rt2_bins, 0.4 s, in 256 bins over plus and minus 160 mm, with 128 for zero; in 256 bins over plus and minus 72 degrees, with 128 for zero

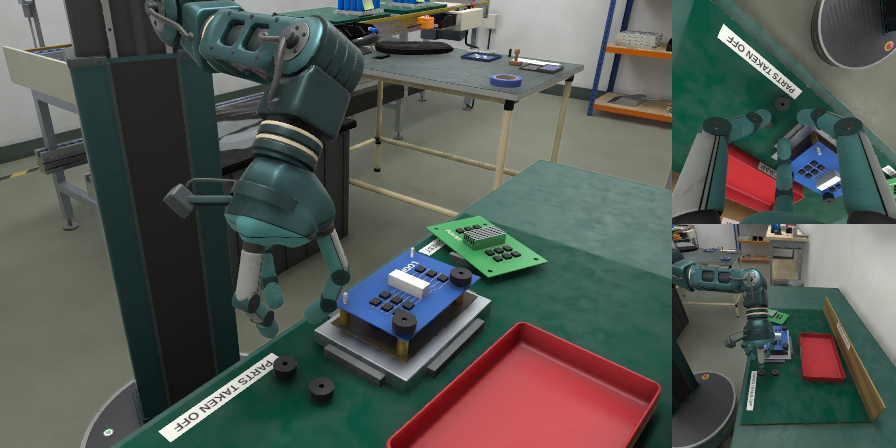R 508 21 95, 1 0 -100, -54 84 0, 37, tips 0 -27 153, 23 13 153, -23 13 152. Base. Camera 944 -140 428, -80 40 -46, 45 90 0

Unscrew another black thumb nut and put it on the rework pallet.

0 115 159 137 128 128 112 192 128 128 128 128 128 128 128 128 128 128 128 128
